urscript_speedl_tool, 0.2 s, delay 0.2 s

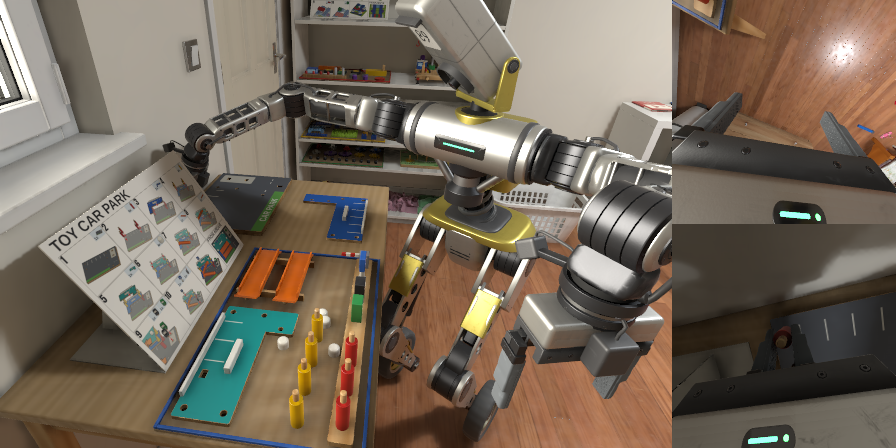R -426 535 1007, -38 92 4, 14 1 99, 21. L 244 372 278, 0 100 0, 99 0 11, 110. Base. Camera 613, 1 51 86, 100 -2 0

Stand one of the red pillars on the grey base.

speedl(in_tool([-0.007, -0.002, 0.022, 0.00, 0.00, 0.00]), a=5) # right
rq_move(255) # right
speedl(in_tool([0.000, 0.000, 0.000, 0.00, 0.00, 0.00]), a=5) # left
rq_move(0) # left
set_base([0.000, 0.000, 0.00])
